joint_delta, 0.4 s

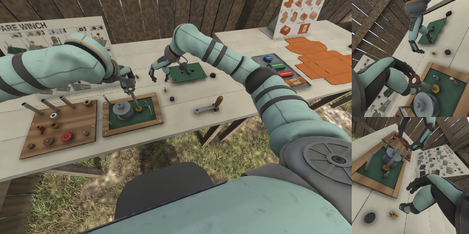R joints 68 45 -46 89 108 -81 3, 546 -83 116, 0 0 -100, 34 94 0, 37, tips 12 14 104, 20 64 105, 5 64 105. L joints 86 50 -64 119 87 -97 97, 475 44 167, 0 1 -100, -94 34 1, 28, tips 13 -18 104, 20 -58 106, 6 -59 105. Torso joints 241. Base. Camera 129 -22 500, 47 -17 -87, -28 -96 4

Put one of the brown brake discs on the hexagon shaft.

R500500500500500500499501t500500500i500500500m500500500 L480494493500469511498485t500489498i499507499m500506498 B500500500
